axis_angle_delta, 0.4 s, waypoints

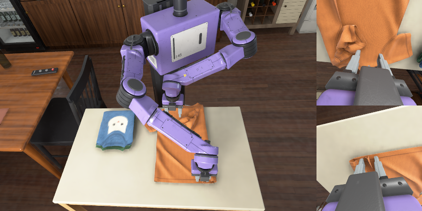R 608 -242 20, 0 0 -100, -51 -86 0, 30. L 288 -189 67, 0 0 -100, -57 -82 0, 52. Base. Camera 856 -489 894, -60 24 -76, 46 88 -9

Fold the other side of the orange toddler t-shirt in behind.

right position: 0.1 0.1 1.5
left position: 0.6 0.8 0.0; rotation: 0.00 -0.01 -1.00 27.6; gripper: 5.3
base: 0.0 0.0 0.0
